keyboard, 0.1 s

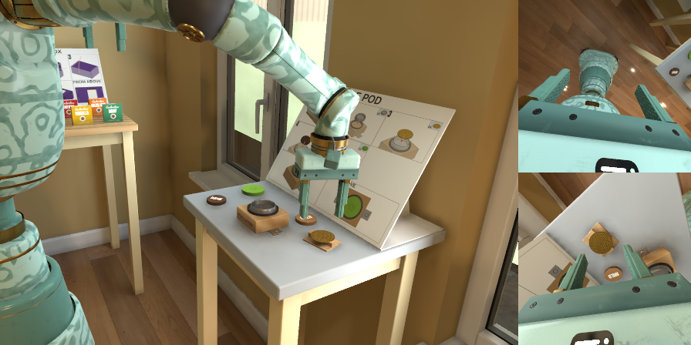R 133 336 722, -1 100 1, -99 -1 -15, 61. L -402 64 1120, 0 100 0, 86 0 -51, 110. Base. Camera 403, 1 34 94, 100 -3 0

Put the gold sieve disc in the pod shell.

R> d1 f6 s1 q3
